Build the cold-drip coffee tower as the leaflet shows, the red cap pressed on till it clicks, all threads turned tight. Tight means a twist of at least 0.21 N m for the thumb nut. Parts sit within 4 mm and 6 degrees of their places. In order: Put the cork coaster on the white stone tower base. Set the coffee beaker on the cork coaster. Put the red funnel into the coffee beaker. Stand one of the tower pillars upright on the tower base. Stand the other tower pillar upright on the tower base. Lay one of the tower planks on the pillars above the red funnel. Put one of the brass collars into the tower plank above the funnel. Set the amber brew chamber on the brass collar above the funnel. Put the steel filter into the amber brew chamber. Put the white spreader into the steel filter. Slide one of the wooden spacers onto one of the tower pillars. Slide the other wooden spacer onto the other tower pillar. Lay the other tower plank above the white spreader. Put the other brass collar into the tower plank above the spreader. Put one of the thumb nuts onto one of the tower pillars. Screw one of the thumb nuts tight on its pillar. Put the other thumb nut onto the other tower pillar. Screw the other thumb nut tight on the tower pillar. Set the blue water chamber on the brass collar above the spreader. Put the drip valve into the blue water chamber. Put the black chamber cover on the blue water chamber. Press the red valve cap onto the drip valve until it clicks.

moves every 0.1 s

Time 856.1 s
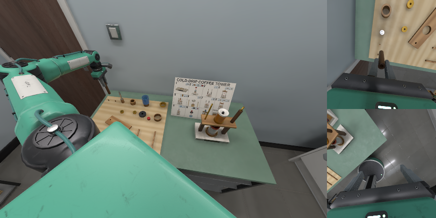C549 R629584266500600499578500438110e649541176 L391631425499600501487501401019e376557334 E538549

L541468482
L543472481499501499500
L545475480e498502497
L546480479e500502500
L548483479e502501503
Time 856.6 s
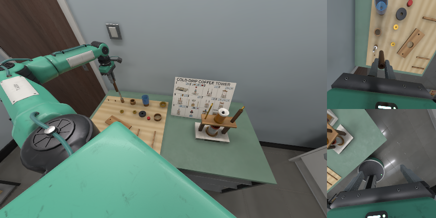C549 R629583266500600499578500438110e649541176 L414617415500600501486501401019e373556330 E538549

L549485479e505499506
L549487478e506499509
L548487478
L549487478
L549487479
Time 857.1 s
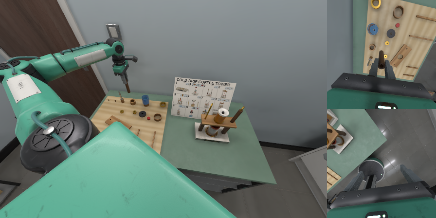C549 R629584266500600499578500438110e649541176 L441611404500600501486501401019e376556334 E538549

L547487479
L548487479
Re500501501 L548487478e519494520
L548487479e522492522
L548486479e525493523
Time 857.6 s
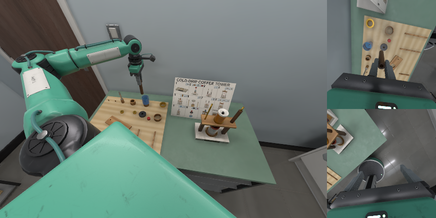C549 R628584266500600499578500438110e649542176 L467605393500600501486501401019e384555343 E538549

L547488479499500500500e527493523
L547487479
L547486479
L548487478
L548487479
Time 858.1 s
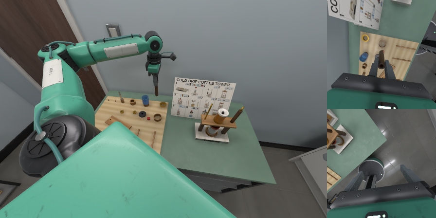C549 R628584266500600499578500438110e649542176 L492598382500600500486500401019e400551355 E538549

L548487479
L547487479e543489520
L547487479e545487518
L547487480e546489516
L547487480e548491514
